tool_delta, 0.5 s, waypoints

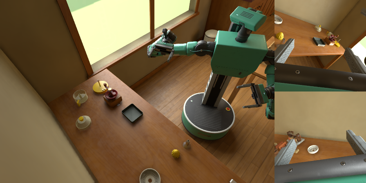R 80 627 800, -42 7 -90, -91 -3 42, 110. L 553 798 607, -100 7 -6, -8 -41 91, 110. Base. Camera 1126, -6 76 65, 100 8 0

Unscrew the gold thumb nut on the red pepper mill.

R512500499 L511504499
